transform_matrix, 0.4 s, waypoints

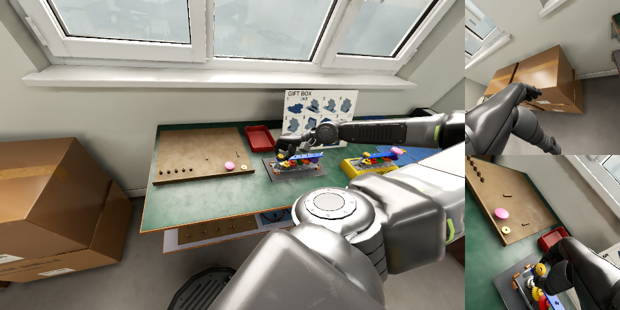R 252 -555 97, 0 -1 -100, 99 -10 0, 11, tips 15 29 124, 15 65 125, 7 45 63, -10 42 57, -22 41 52. L 450 241 248, 0 0 -100, -100 0 0, 96, tips 15 12 123, 21 -106 124, 4 -106 125, -13 -107 122, -28 -104 102. Base. Head -46 41. Camera 121 -61 558, 42 -54 -73, -71 -70 10
right matrix: 0.103 0.995 -0.003 0.252 0.995 -0.103 -0.006 -0.555 -0.006 -0.002 -1.000 0.097; gripper: 0.011; thumb: 0.015 0.029 0.124; index: 0.015 0.065 0.125; middle: 0.007 0.045 0.063; ring: -0.010 0.042 0.057; little: -0.022 0.041 0.052
left matrix: 0.000 -1.000 0.000 0.450 -1.000 0.000 0.001 0.241 -0.001 0.000 -1.000 0.248; gripper: 0.096; thumb: 0.015 0.012 0.123; index: 0.021 -0.106 0.124; middle: 0.004 -0.106 0.125; ring: -0.013 -0.107 0.122; little: -0.028 -0.104 0.102
base: 0.000 0.000 0.000
head: -0.798 0.721

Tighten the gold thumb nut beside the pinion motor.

right matrix: 0.313 0.950 -0.006 0.252 0.950 -0.313 -0.005 -0.554 -0.007 -0.004 -1.000 0.097; gripper: 0.000; thumb: 0.016 0.034 0.123; index: 0.016 0.061 0.124; middle: 0.007 0.045 0.066; ring: -0.010 0.042 0.058; little: -0.021 0.041 0.053
left matrix: 0.000 -1.000 -0.001 0.451 -1.000 0.000 0.000 0.241 0.000 0.001 -1.000 0.248
